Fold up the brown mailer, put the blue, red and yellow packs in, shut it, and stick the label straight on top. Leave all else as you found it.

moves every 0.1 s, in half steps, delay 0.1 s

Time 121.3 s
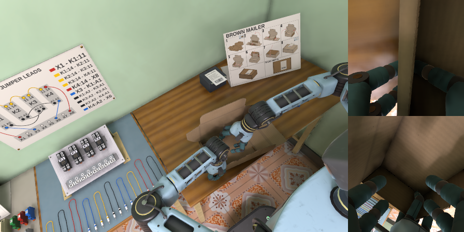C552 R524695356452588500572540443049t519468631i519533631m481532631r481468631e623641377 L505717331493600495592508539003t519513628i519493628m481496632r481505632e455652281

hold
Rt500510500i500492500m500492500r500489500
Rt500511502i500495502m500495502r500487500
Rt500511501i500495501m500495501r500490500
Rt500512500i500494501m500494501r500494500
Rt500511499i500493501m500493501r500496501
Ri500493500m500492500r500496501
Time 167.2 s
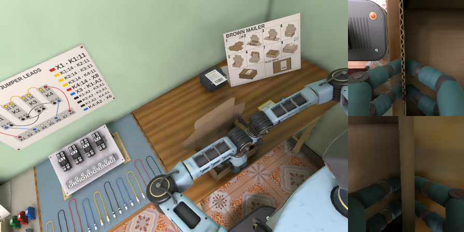C552 R547716367492598517585498552009t519488627i519513627m481513627r481488625e624646376 L526709338498600502449497586000t519503630i519491630m481492630r481505630e464653294

R433418561t500478504i500521503m500521503 L430498558
R418414571i500516502m500515502 L418498571
R409416579t500495500 L406498582501502501500
R404420583501502501500t500498500m500504500 L402498586
R404444583i500502500m500502500 L402498586
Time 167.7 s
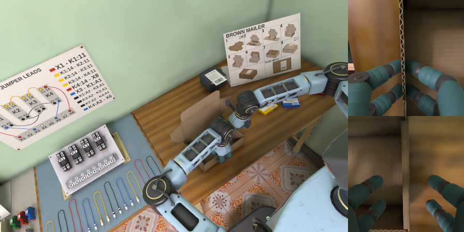C552 R533700380488598514585503553056t519463631i519536631m481536631r481464630e616639377 L512709351498600501449498586000t519503630i519491630m481492630r481505630e462650293

R410472580r500499501 L406498582503502500500
R420492573501502501500 L417498573
R432498562 L429498563
R450500546 L448500545
R467500530 L464502530
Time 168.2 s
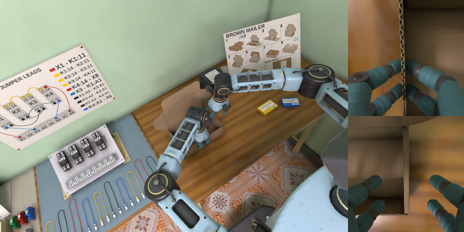C552 R514693397488598513586504552059t519462631i519538631m481537631r481462631e596637375 L492709368499600502451498587000t519503630i519491630m481492630r481505630e465648296

R484500515 L484502515
L495500506
hold
hold
hold
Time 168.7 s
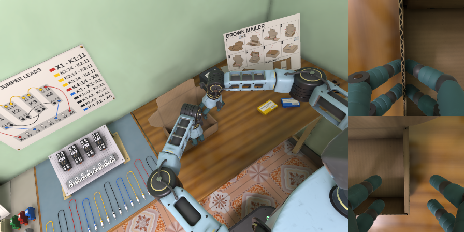C552 R509693401487598514586504551059t519462631i519538631m481537631r481462631e590637373 L487709373498600502451497587000t519503630i519491630m481492630r481505630e466648298

hold
R504502498
L504498498
hold
hold
hold
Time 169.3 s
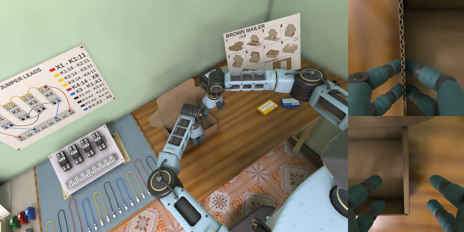C552 R509693401487598514586504551059t519462631i519538631m481537631r481462631e591637373 L488709373498600502451497587000t519503630i519491630m481492630r481505630e466648298

hold
R531502499497514500500t500488500i500512500m500512500r500489500 Lt500490495i500515493m500516492r500486492
R565504500494528503500 Lt500501500i500501500m500501500r500501500
R606508500492546503500 Lt500502500i500498500m500498500r500502500
R630512500489556503500 Lt500504500i500496500m500496500r500503500
R644514499486562501500 Lt500512500i500489500m500489500r500510500
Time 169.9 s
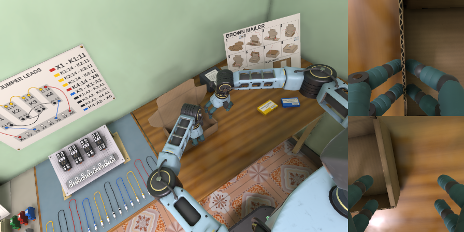C552 R521694401488598514593506535081t519451631i519548631m481548631r481452632e600638376 L488709373498600503451497587001t519506631i519489631m481490631r481508630e466648298

R650516499485566502500 Lt500518500i500483500m500484500r500517500
R651514498486566501500 Lt500514500i500489500m500489500r500513500
R651514498487568499500 L500494497i500496500m500495500r500508500
R651514498487566499500e616496474 L500470497m500499500
R650516499486566498500 L498438496
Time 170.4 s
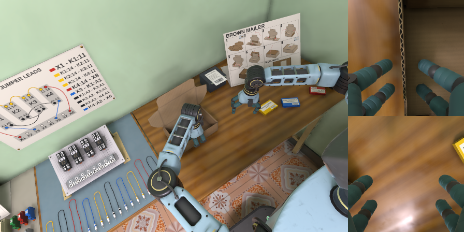C552 R553697402492599509599509487083t519450631i519549631m481549631r481451631e628639376 L488708373498600503451497587031t519523631i519476631m481477631r481522630e466648298

R650514499489568498500 L489404485
R650516499489568498500 L475384469500500497500
R650514499490568496500 L452386443500500494500
R649514498488566495500 L431398421502498491500
R639512497491562495500 L418410406502498491500
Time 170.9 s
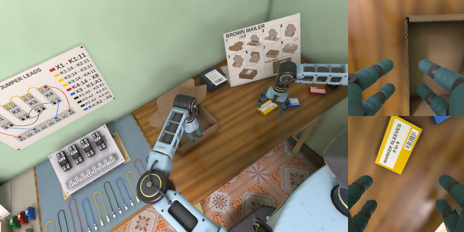C552 R585701402495600504581506441083t519450631i519549631m481549631r481451631e653638366 L483688367500600503450497587030t519523631i519477631m481477631r481523630e461640294

R626512496493558493500 L414414402504498490500
R605510498494548495500 L415416400501498490500
R582508499496536496500 L417418402501498490500
R550504499497522497500 L420422407501498490500
R524502498 L426430415502498491500
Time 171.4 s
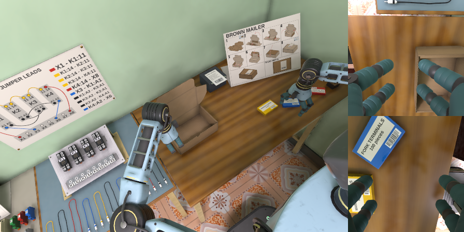C552 R608703402499600500554501416083t519450631i519549631m481549631r481451631e667637354 L466670347507600506449498586030t519523631i519477631m481477631r481523630e448635272

L437440429501498493500
L454454444500498494500
L472472466
hold
L497496494
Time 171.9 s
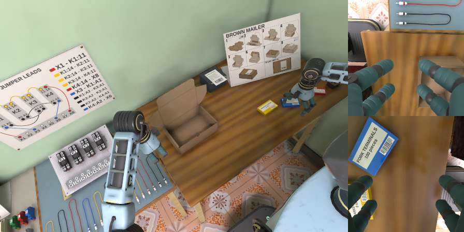C552 R610703402500600500552500414083t519450631i519549631m481549631r481451631e668636352 L455659334511599508448499585030t519523631i519477631m481477631r481523630e445632259

hold
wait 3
R499496499
hold
hold
hold
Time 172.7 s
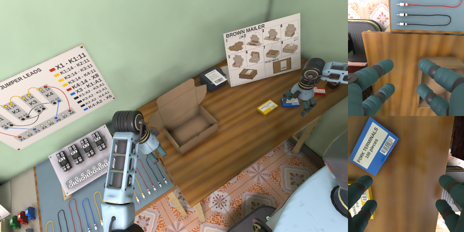C552 R610703402500600500552500414083t519450631i519549631m481549631r481451631e668636353 L455659334511599507448500585030t519523631i519477631m481477631r481523630e445632259

B501501500
B508505500
B521512500
L494502500 B534520500
B543525500
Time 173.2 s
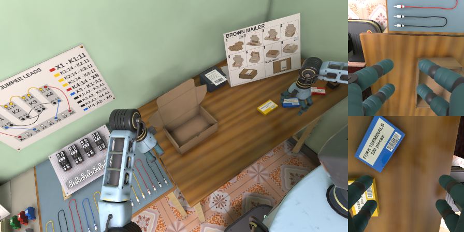C552 R606703404499600500552500414083t519450631i519549631m481549631r481451631e664636355 L451658337511599508448499585030t519523631i519477631m481477631r481523630e441632261

B546526500
R499500499 B542524500
B531518500
B516509500
hold
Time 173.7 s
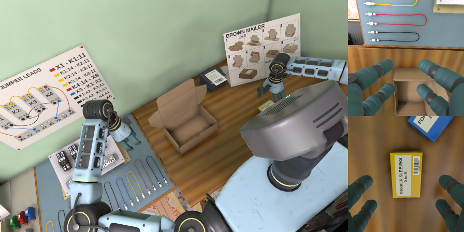C552 R583703417500600499552499414083t519450631i519549631m481549631r481451631e643636366 L428660349512599507448500585030t519523631i519477631m481477631r481523630e420632272

hold
hold
hold
hold
hold
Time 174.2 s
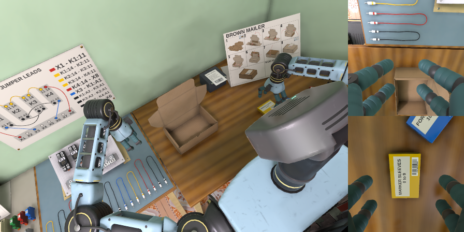C552 R585703416500600500552500414083t519450631i519549631m481549631r481451631e642636367 L429659349511599507448500585030t519523631i519477631m481477631r481523630e420632273

hold
hold
hold
hold
R500498500
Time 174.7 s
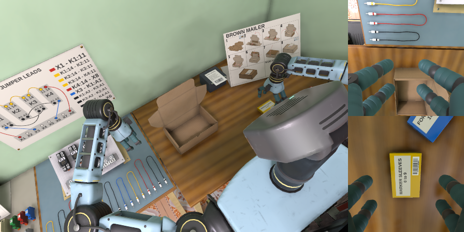C552 R585703416500600500552500414083t519450631i519549631m481549631r481451631e642636367 L429659349511599507448500585030t519523631i519477631m481477631r481523630e420632273

R501496499
hold
hold
R501498499501500499500
hold
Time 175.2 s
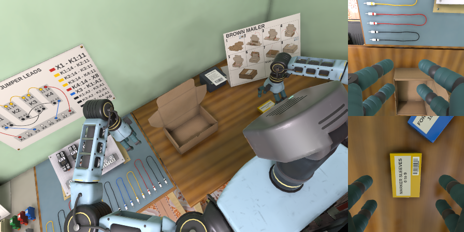C552 R585703416500600500552500414083t519450631i519549631m481549631r481451631e642636367 L429659349511599507448500585030t519523631i519477631m481477631r481523630e420632273

R500500497
hold
R500502497
R500512497
R499526499500498500500
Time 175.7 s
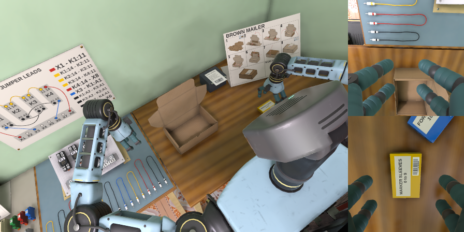C552 R585703416500600500552500414083t519450631i519549631m481549631r481451631e642636367 L429659349511599507448500585030t519523631i519477631m481477631r481523630e420632273

R499544499
R499556499
R500556497501498501500
R501548499
R501536499
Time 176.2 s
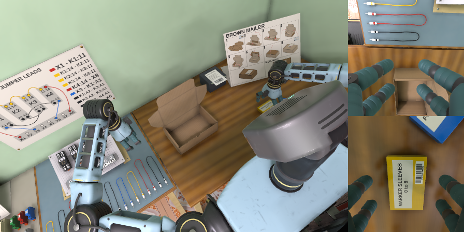C552 R584713416500600500553500415083t519450631i519549631m481549631r481451631e641638369 L429659349511599507448500585030t519523631i519477631m481477631r481523630e420632273

R500526497500500500500
R500514497
hold
hold
hold
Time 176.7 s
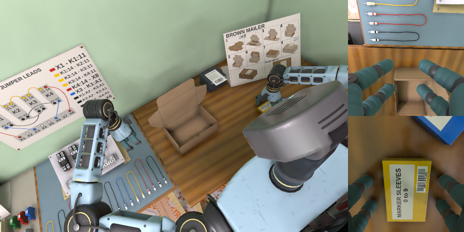C552 R584718416500600500553500415083t519450631i519549631m481549631r481451631e640639369 L429659349511599507448500585030t519523631i519477631m481477631r481523630e420632273

Rt500506500i500494500m500494500r500505500
Rt500512500i500488500m500488500r500511500
Rt500512500i500488500m500488500
Rt500512500i500488500m500488500r500511500
Rt500502500i500498500m500498500r500501500
Rt500505499i500492499m500492499r500507499
